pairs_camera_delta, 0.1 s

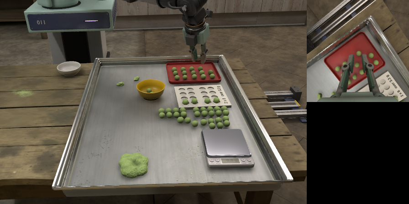R 160 -157 1055, 20 63 75, 85 27 -45, 22. Camera 494, -2 -85 -53

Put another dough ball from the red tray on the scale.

position x=+10 y=+6 z=+16 rotation rx=+0.3 ry=+9.0 rz=+5.0
